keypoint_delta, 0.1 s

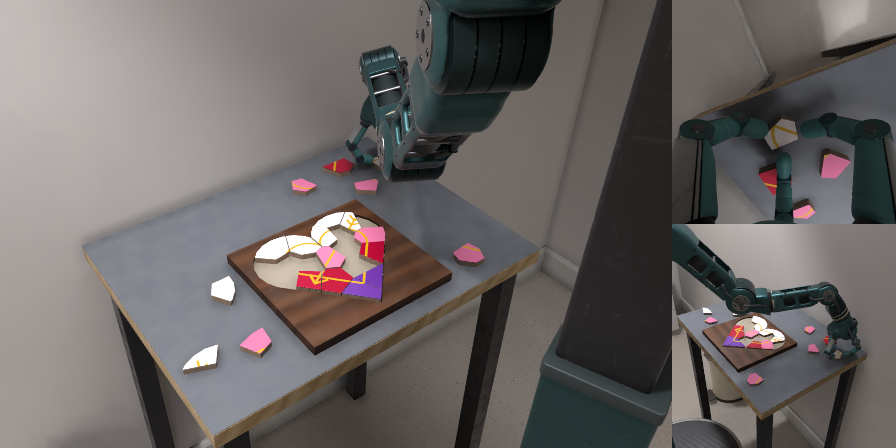R 94 718 1149, 0 100 0, -24 0 -97, 40, tips 0 -28 136, 25 14 136, -25 14 136. Base. Camera 731, 0 61 80, 100 0 0

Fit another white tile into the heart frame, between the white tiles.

R500508500499500496501500505t500500500i500500500m500500500 B500500500
